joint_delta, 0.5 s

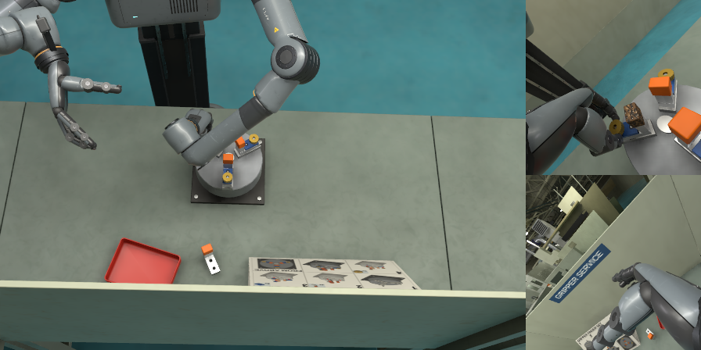R joints 30 65 11 127 -112 71 -62, 518 -137 628, 47 85 -22, 81 -52 -28, 96, tips 17 -13 122, 29 106 123, 6 107 125, -18 107 121. L joints 83 33 -109 90 -65 79 40, 340 58 148, 1 1 -100, 92 -38 0, 10, tips 15 -28 123, 25 -65 124, 6 -43 69, -13 -40 61. Torso joints 878. Camera 1108 42 1641, -38 10 -92, 15 99 5

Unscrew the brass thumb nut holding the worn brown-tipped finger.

R497499502500500499499500 L446598525529573387678490t503486496i499513496m500500496r500499497
